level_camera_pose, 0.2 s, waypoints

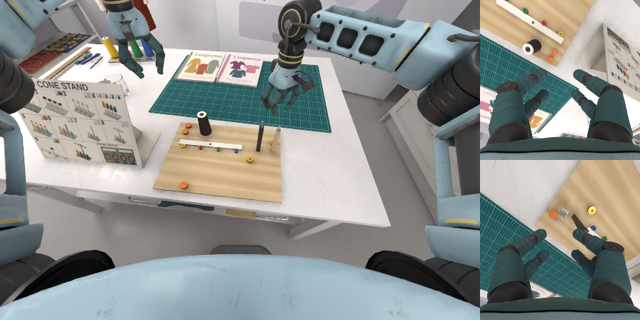R 124 344 425, 0 100 0, -83 0 -55, 37, tips 19 -27 131, 19 26 131, -19 27 131, -19 -26 131. L -267 253 481, 0 100 1, -92 0 -39, 37, tips 18 27 131, 19 -27 131, -19 -27 131, -19 27 131. Base. Head 0 57. Camera 557, 0 84 54, 100 0 0
R531586356500600500417500445037t500500500i500500500m500500500r500500500 L433563370500600501408500461037t500500500i500500500m500500500r500500500 B500500500 E500500

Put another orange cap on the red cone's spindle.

Rm500499500 Li500501500 B516524476
